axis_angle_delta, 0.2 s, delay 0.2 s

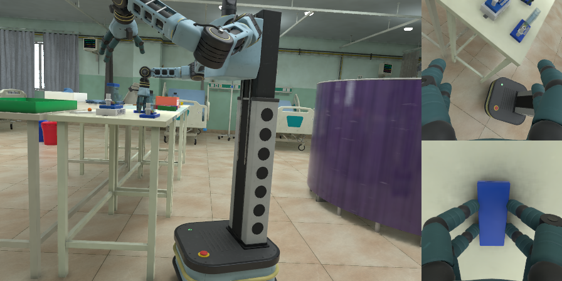R 343 -595 797, 7 0 -100, 12 -99 0, 31, tips 19 -22 131, 19 26 131, -19 24 131, -19 -23 131. L 479 130 1037, -1 -76 -64, -90 -27 33, 112, tips 19 66 131, 19 -66 131, -19 -66 131, -19 66 131. Base. Camera 510 1274 896, -30 -94 -14, -95 30 6

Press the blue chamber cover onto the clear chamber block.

right position: 0.0 0.3 1.3; rotation: 0.04 0.04 1.00 1.5; gripper: 1.6; thumb: 0.0 2.6 -1.2; index: 0.0 -3.9 -2.0; middle: 0.0 -3.9 -2.1; ring: 0.0 3.6 -2.0
left position: 0.0 0.0 0.0; rotation: -0.65 -0.76 0.01 0.1
base: 0.0 0.0 0.0
